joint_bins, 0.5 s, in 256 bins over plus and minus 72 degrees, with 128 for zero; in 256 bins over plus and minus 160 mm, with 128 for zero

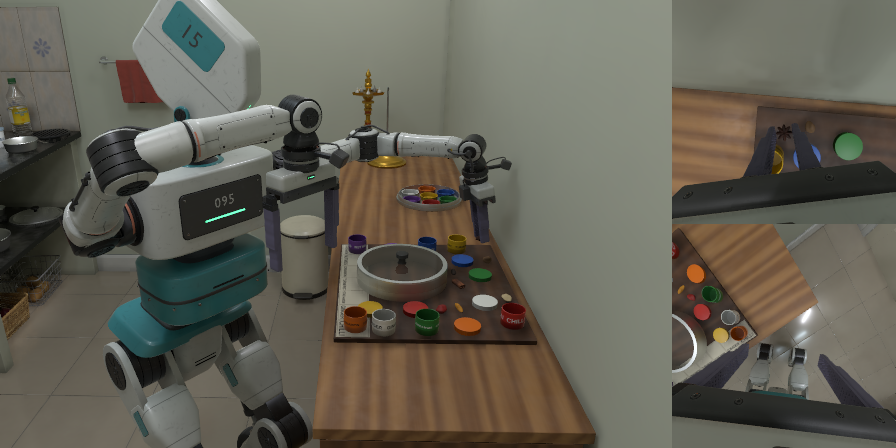R joints 127 9 -93 87 -53 95 -101, 372 18 1024, 0 0 -100, 0 -100 0, 128. L joints 76 95 -73 76 -96 85 -143, 345 707 831, 10 15 -98, 83 -56 0, 30. Torso joints 235. Base. Camera 1119 -648 1491, -65 66 -38, 71 70 -1

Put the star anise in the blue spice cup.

128 128 128 128 128 128 128 255 141 151 123 161 140 146 141 47 128 128 128 128
